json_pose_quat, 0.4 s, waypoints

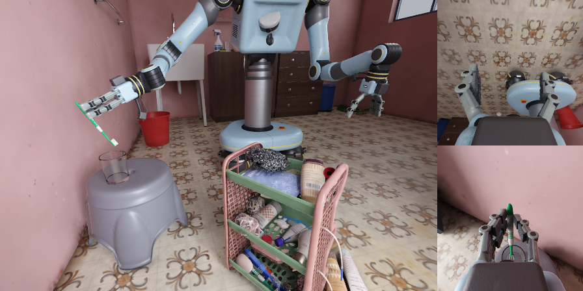R 507 -739 505, 47 -81 -35, -87 -50 -1, 13. L 481 241 411, -18 0 -98, 0 -100 0, 104. Camera 1143 -491 599, -92 19 -35, 22 98 -3
{"right": {"position": [0.507, -0.739, 0.505], "rotation": [0.282, 0.710, -0.413, 0.495], "gripper": 0.013}, "left": {"position": [0.481, 0.241, 0.411], "rotation": [0.001, 0.996, 0.000, -0.089], "gripper": 0.104}}

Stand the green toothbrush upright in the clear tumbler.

{"right": {"position": [0.502, -0.742, 0.459], "gripper": 0.000}}
